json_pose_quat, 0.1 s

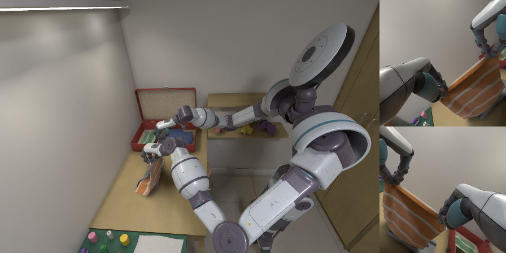R 762 -174 332, 35 4 -94, 93 11 35, 0, tips 19 49 153, 30 57 153, 6 64 155. L 773 23 332, 33 -9 -94, -91 24 -34, 0, tips 21 -49 153, 31 -60 154, 6 -63 154. Base. Camera 441 740 1056, 10 -82 -56, -99 -9 -6
{"right": {"position": [0.762, -0.174, 0.332], "rotation": [0.118, 0.652, 0.737, 0.131], "gripper": 0.000, "thumb": [0.019, 0.049, 0.153], "index": [0.030, 0.057, 0.153], "middle": [0.006, 0.064, 0.155]}, "left": {"position": [0.773, 0.023, 0.332], "rotation": [0.106, -0.600, 0.781, -0.140], "gripper": 0.000, "thumb": [0.021, -0.049, 0.153], "index": [0.031, -0.060, 0.154], "middle": [0.006, -0.063, 0.154]}, "base": [0.000, 0.000, 0.000]}

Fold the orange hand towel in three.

{"right": {"position": [0.763, -0.175, 0.332], "rotation": [0.119, 0.653, 0.736, 0.130], "thumb": [0.025, 0.076, 0.141], "index": [0.028, 0.043, 0.146], "middle": [0.007, 0.054, 0.150]}, "left": {"position": [0.773, 0.024, 0.331], "rotation": [0.106, -0.600, 0.781, -0.138], "thumb": [0.024, -0.077, 0.141], "index": [0.028, -0.044, 0.147], "middle": [0.007, -0.055, 0.150]}}
